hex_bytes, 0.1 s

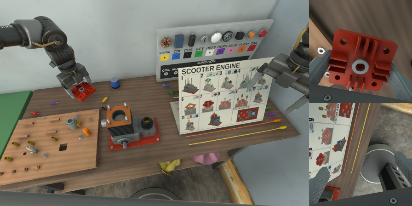R 358 341 287, 0 100 0, 62 0 -79, 110. L -357 515 479, 0 100 1, 57 -1 82, 91. Base. Camera 607, 0 79 61, 100 0 0

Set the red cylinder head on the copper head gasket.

8008008008008008000007047F87588067FC898498800800800
